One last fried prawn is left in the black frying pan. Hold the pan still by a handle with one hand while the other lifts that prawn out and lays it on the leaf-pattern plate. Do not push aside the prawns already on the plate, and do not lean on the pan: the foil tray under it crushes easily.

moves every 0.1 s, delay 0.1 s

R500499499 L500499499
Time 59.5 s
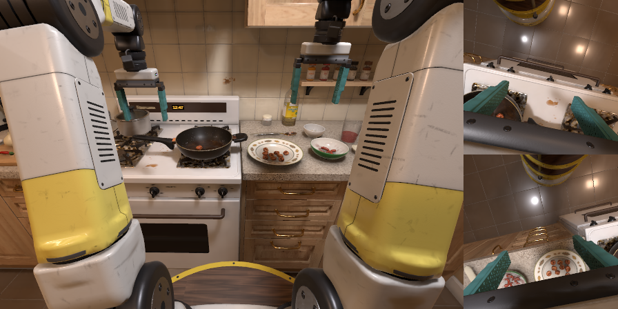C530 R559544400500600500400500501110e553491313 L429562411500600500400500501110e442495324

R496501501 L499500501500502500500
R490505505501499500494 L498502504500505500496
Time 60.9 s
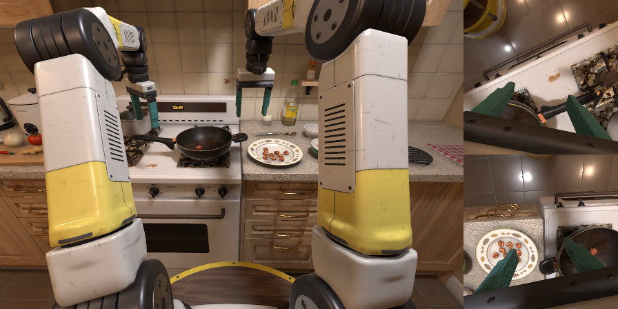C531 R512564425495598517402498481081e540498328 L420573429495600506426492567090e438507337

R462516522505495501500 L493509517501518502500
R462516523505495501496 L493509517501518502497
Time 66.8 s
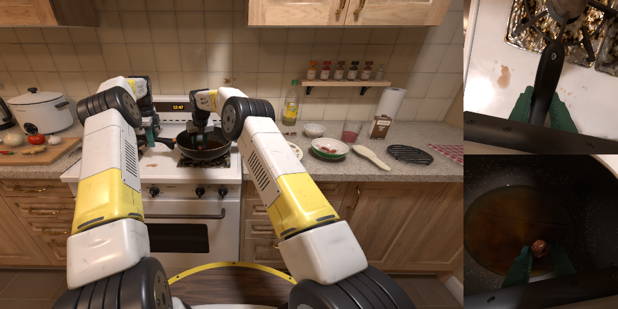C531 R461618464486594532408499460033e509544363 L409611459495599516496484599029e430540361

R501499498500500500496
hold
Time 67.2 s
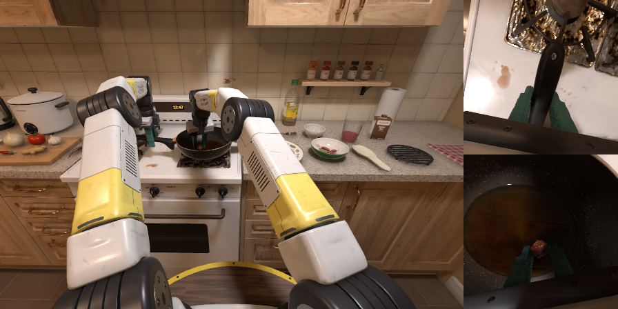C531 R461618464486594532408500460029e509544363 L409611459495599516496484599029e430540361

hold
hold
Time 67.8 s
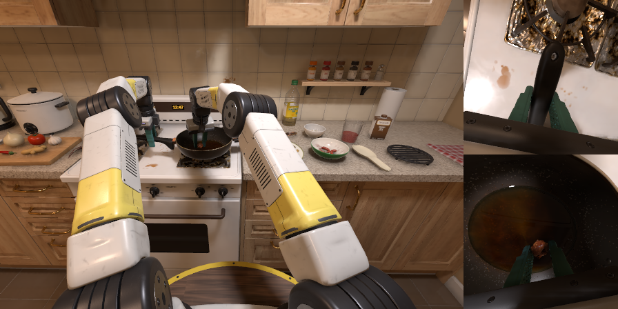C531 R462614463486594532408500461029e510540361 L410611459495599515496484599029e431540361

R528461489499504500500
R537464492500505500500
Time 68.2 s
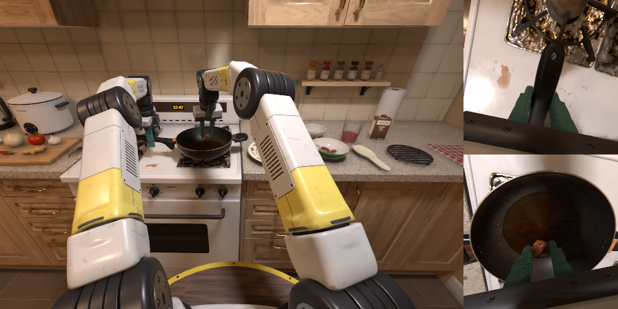C531 R474598459488594533406500466029e518526355 L409611459495599515496484599029e431540361

R552491507499508500500
R553496509500508500500
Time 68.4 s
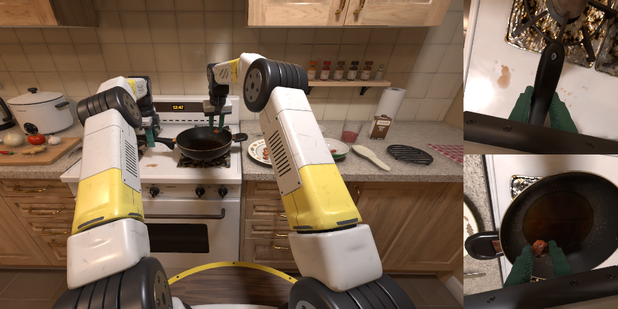C531 R488594461490594533404500473029e525523355 L409611459495599515496484599029e430540361

R553499510500508500500
R554500510500508500500
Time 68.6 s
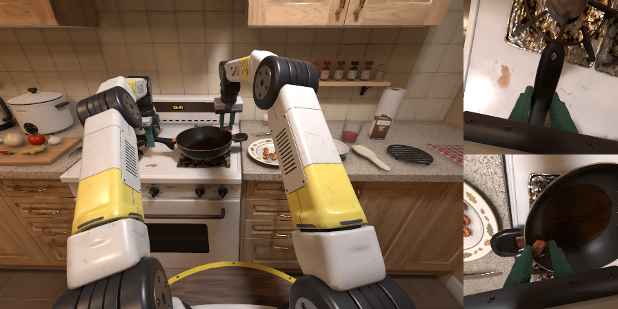C531 R496593462492594534403499478029e528522355 L409611459495599516496484599029e430540361

R554499510501508500500
R553499510501508500500
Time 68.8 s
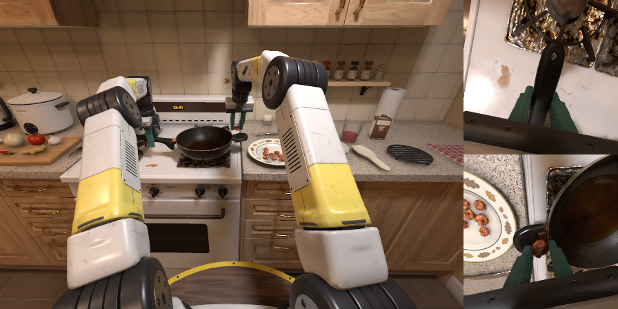C531 R508593465494594534401499484029e532523356 L409611459495599516496484599029e430540361

R553500510500508500500
R553503511500508500500
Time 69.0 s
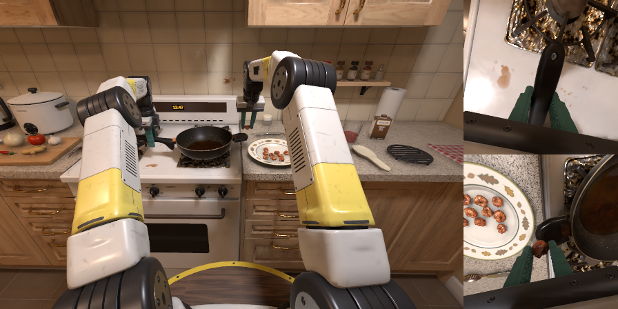C531 R520593468496594535401499490029e537523356 L409611459495599516496484599029e430540361

R552507511500508499500
R550513510500508499500
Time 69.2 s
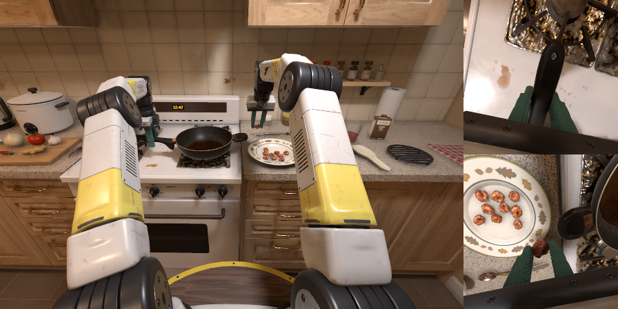C531 R532594470498594535400499496029e541526358 L409611459495599516496484599029e430540361

R546521509501507500500
R542529508501506500500
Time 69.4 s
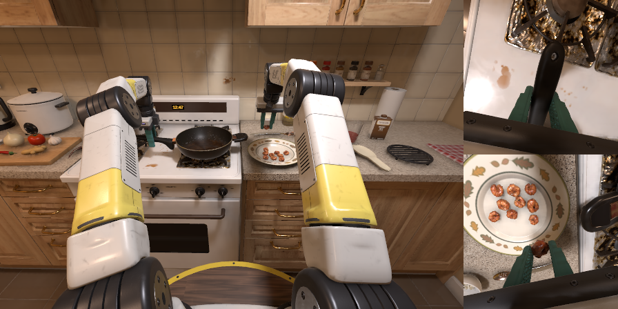C531 R545598474501594534400500504029e547532362 L409611459495599516496484599029e430540361

R532534507500505500500
R522534505500504500500
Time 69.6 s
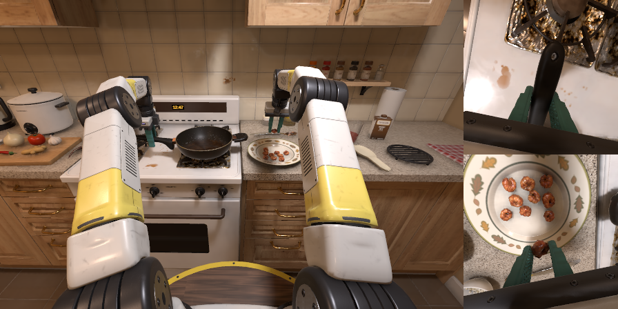C531 R552603475502594535400500507029e549534363 L409611459495599516496484599029e430540361

R513527503501503500500
R507517500
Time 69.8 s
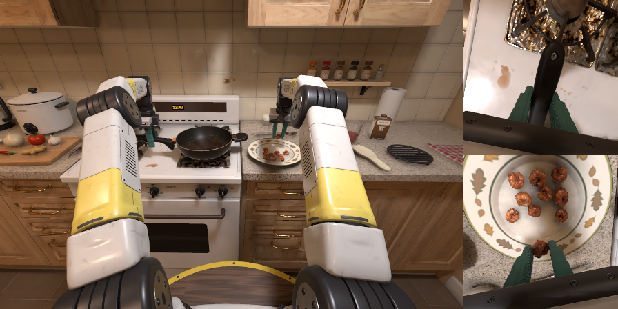C531 R557611477503594534401500510029e550539365 L409611459495599516496484599029e430540361

R503508499
hold
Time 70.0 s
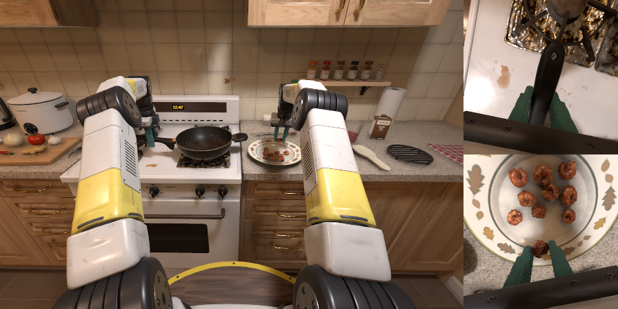C531 R559616477503594535401499511029e551541366 L409611459495599516496484599029e430540361

hold
R500499498
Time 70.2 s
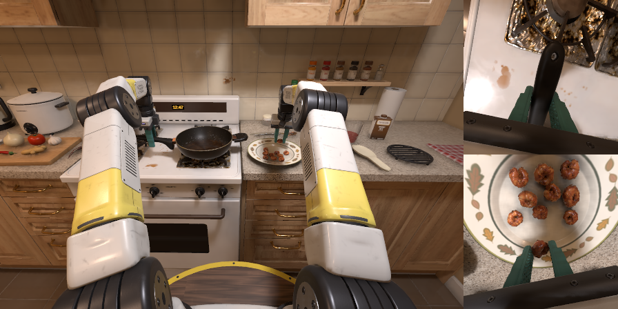C531 R559616478503594535401499511029e551541366 L409611459495599516496484599029e430540361

R500500498
R499505499
R498511499
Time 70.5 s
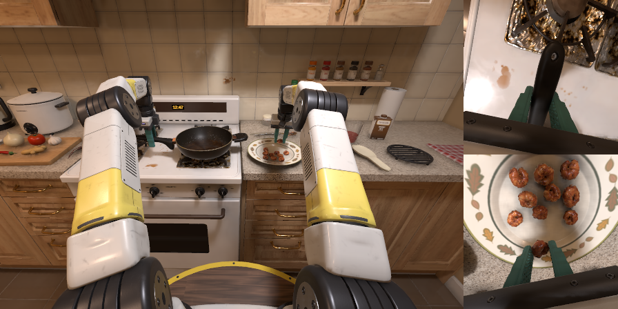C531 R559617478503594535401499511029e551541366 L409611459495599516496484599029e430540361

R498516499
R498518499500500499500
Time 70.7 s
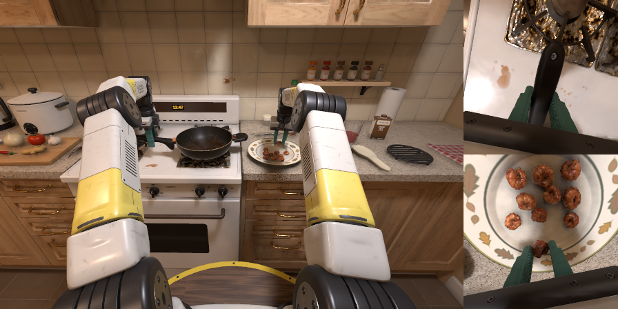C531 R558621478503594535401499511029e551542367 L409611459495599516496484599029e430540361

R499515499
R500510499500500500513
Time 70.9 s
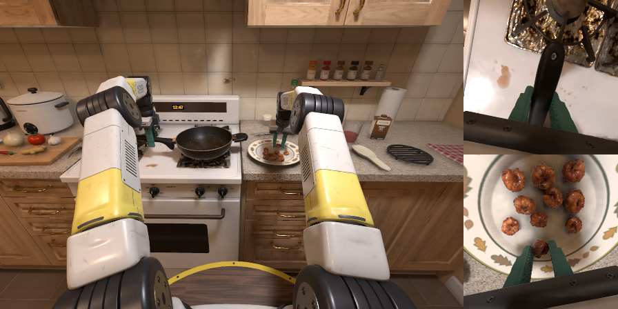C531 R558624478504594534401500511029e551543367 L409611459495599516496484599029e430540361

R500504498
R500500498
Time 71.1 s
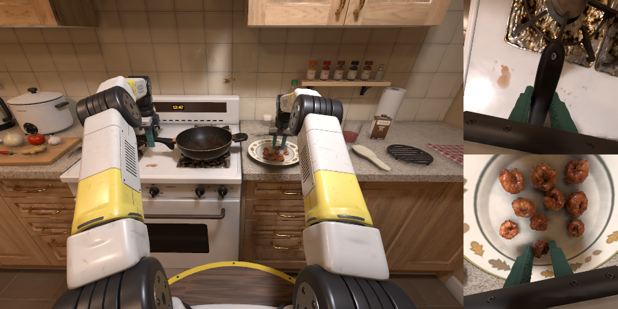C531 R558626478504594534401500511029e551544367 L409611459495599516496484599029e430540361

hold
hold
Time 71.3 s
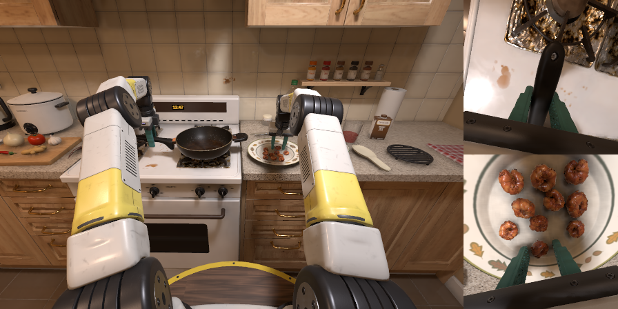C531 R558626478504594534401500511042e551544367 L409611459495599516496484599029e430540361

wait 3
R499499498
hold
hold
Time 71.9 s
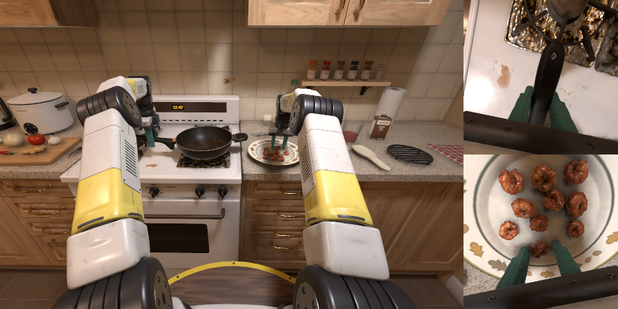C531 R558626478504594534401500511042e551544367 L409611459495599516496484599029e430540361

hold
R500493498 L501499498500500500536
R500486497
